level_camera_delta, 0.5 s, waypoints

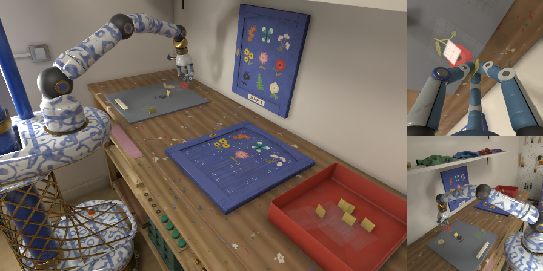R -72 511 1399, 16 98 13, 80 -21 56, 0, tips 0 -9 147, 6 4 146, -6 4 147. Base. Camera 593, 2 53 85, 100 -3 0

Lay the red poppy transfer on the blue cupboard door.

R433485311500498500500t500505497i494497497m506496496
